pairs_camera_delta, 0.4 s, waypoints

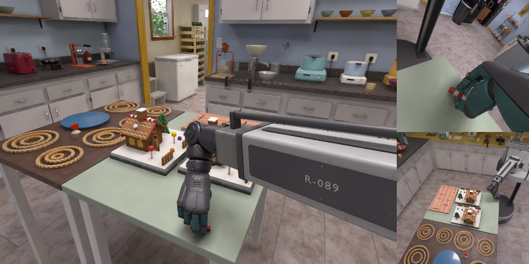R 6 238 574, -1 91 42, -13 41 -90, 15, tips 15 35 121, 23 64 123, 6 64 122, -9 31 78, -18 32 70. Base. Camera 452, 1 -91 -41

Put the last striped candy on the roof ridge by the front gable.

position x=+0 y=+0 z=+0 rotation rx=+0.0 ry=+0.3 rz=+0.3 grip=-8 thumb thumb_x=+0 thumb_y=+4 thumb_z=+1 index index_x=+0 index_y=-4 index_z=+0 middle middle_x=+0 middle_y=-7 middle_z=+0 ring ring_x=+0 ring_y=+1 ring_z=+0 little little_x=+1 little_y=+1 little_z=+1 | base forward=+0 left=+0 turn_left=+0.0
